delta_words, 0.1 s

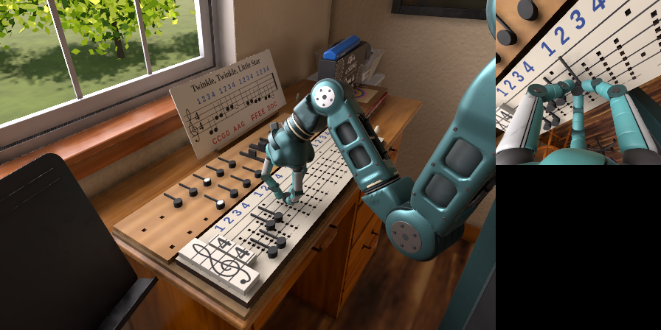R 73 469 619, -2 100 0, 97 2 -23, 14, tips 0 -16 152, 13 7 151, -13 8 152. Base. Camera 528, -2 53 85, 100 3 0

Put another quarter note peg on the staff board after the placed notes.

R down 1 ccw 1 close 14t500511495i487493493m514492492 B500500500
